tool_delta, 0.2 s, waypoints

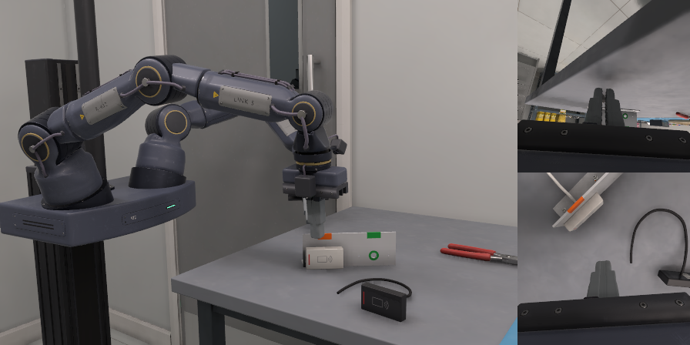R 102 258 931, 5 100 7, 82 0 -58, 0. L 128 331 1319, -1 68 -73, 100 1 0, 4. Camera 1158, 0 15 99, 100 3 0

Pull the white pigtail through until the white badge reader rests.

R501500493500505497540 L494500507500501500540
